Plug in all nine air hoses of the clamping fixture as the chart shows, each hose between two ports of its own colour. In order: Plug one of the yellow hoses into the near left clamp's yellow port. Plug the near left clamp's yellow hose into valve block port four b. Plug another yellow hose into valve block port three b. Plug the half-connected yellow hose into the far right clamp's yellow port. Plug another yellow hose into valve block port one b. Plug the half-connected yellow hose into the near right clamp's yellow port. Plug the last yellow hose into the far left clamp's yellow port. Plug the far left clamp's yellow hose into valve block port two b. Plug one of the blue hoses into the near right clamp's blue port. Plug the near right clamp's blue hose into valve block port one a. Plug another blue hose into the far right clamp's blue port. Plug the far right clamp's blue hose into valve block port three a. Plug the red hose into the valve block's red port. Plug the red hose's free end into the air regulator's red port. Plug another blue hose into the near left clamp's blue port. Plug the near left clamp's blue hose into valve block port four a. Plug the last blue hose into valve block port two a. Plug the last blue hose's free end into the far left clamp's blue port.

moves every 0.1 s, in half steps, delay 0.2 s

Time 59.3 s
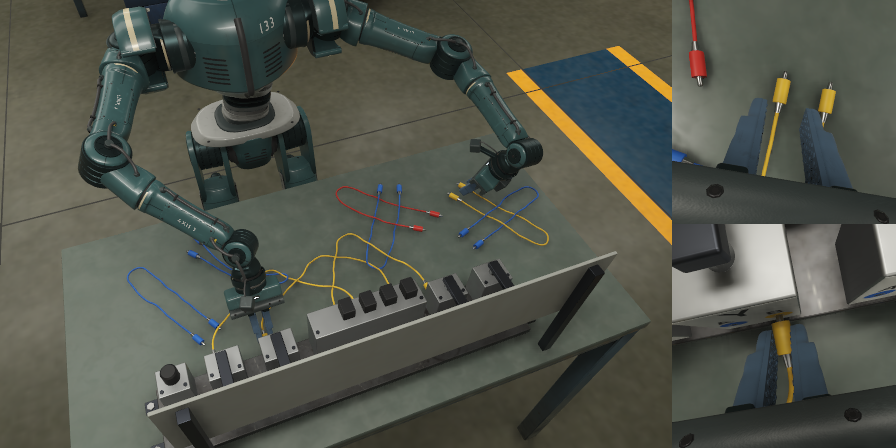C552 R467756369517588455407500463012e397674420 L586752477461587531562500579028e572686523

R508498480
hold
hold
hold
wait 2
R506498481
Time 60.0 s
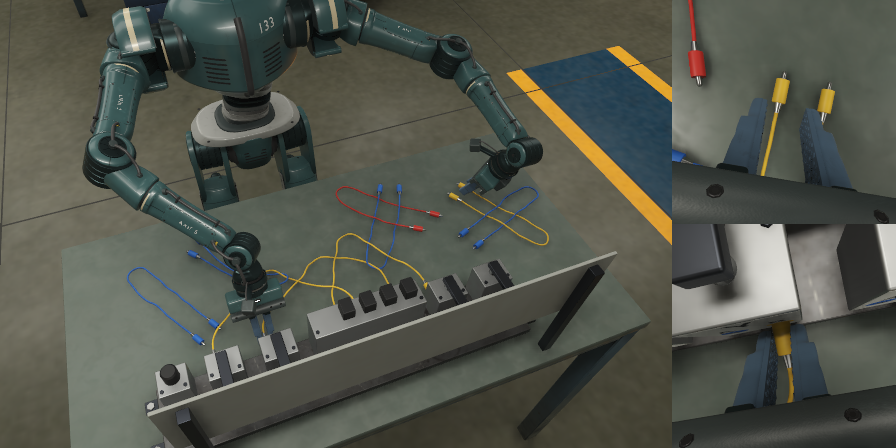C552 R468756368517588456407499464012e398675420 L587752477461587531562500579028e572685523

R502498493
R499498503e489486500
R498498505e491488499
hold
hold
R498498505500500500500
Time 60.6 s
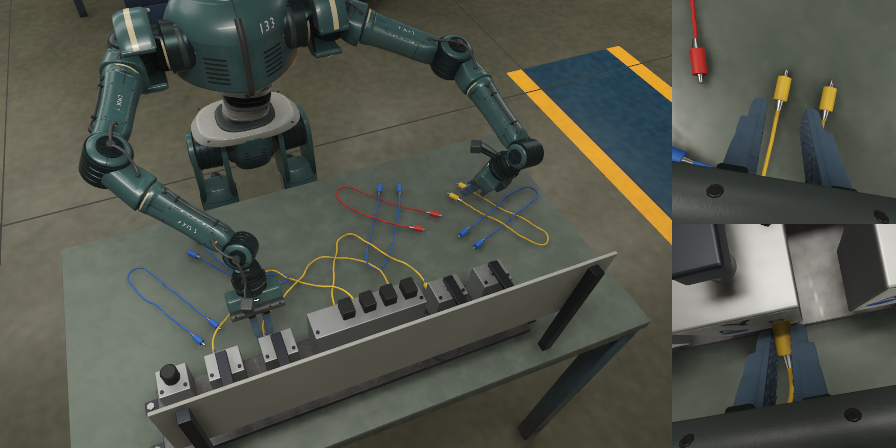C552 R468756368518587453407500463012e396674420 L587753477461587531562500579028e572686523

hold
hold
R498498507500500500516 L491522505500502500500
L482544508501504502500
L479552514
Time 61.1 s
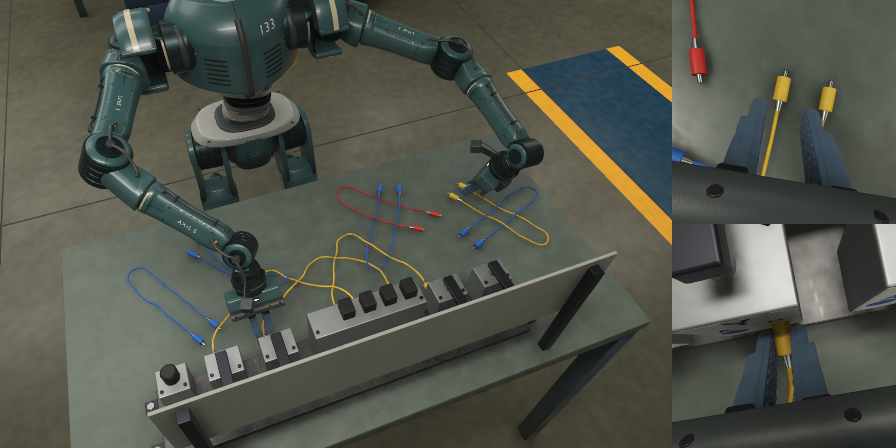C552 R468756368519586453407500463016e396674420 L586754477461587531562500579028e572686523

R498496501 L481546513
R494480508 L485536512
R490460520 L491524510
R484440539 L494512506
R477434557 L497506503500500500472
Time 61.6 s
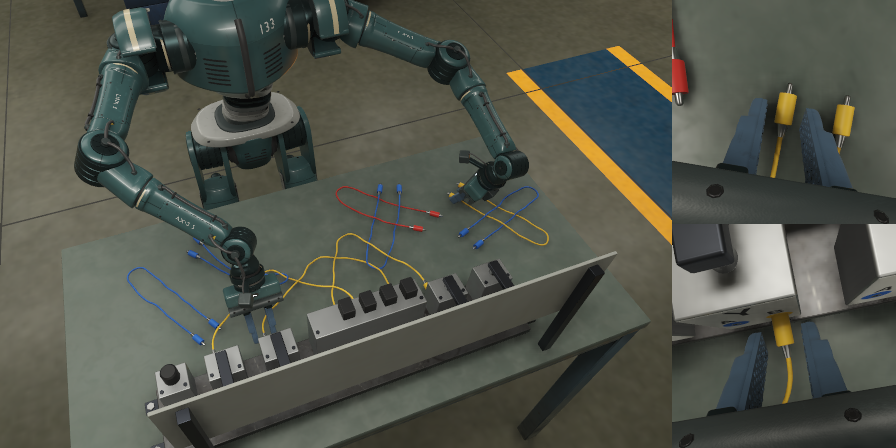C552 R466751371519586453407500463028e393671420 L582765480460586532563500578028e571690525

R472436571e455446503
R466446580 Le501492497
R464456585
R464466585
R471478574
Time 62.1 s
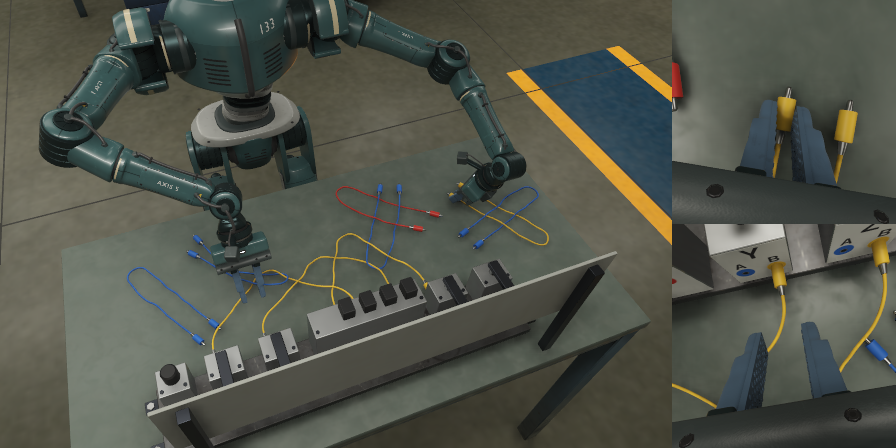C552 R459736389519586453407500463028e380659421 L582765480460586532563500578013e571689524

R477488557 L499496498500498500500
R488496532 L499476496500492500500
R494500513 L497454491499480498500
L493440479499458498500
L488440466500438500500
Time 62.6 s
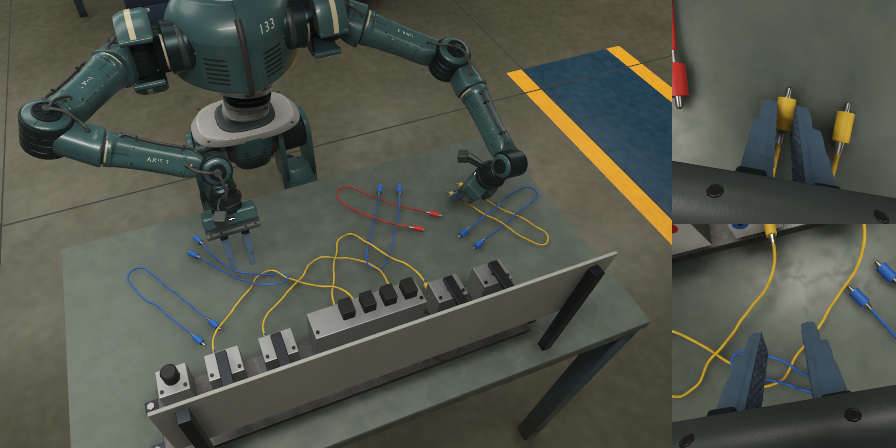C552 R455733401519586453407500463028e375657422 L581761479459586529558500582013e572688527

L486446454498428501500
L485456446498424501500
L486468441498424501500
L489478438500424500500
L489486438500424500500e503488520
